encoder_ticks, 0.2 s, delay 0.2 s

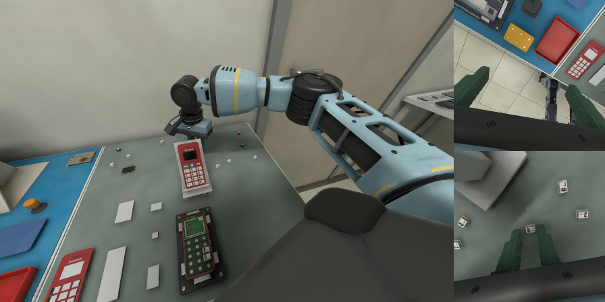R joints 128 31 -96 78 94 -88 -79, 612 -195 30, 0 0 -100, 81 58 0, 23. L joints 146 70 -80 113 -70 114 -131, 417 364 213, 0 0 -100, 0 -100 0, 110. Torso joints 297. Base. Head -35 43. Camera 215 -47 401, 60 -42 -68, -57 -82 0
3509,2402,959,2940,3123,1051,1152,23,3706,2841,1134,3338,1254,3344,555,110,297,0,0,2048,1651,2538

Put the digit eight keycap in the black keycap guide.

3506,2401,959,2939,3120,1054,1153,23,3707,2841,1134,3338,1254,3344,555,110,297,0,0,2048,1651,2538
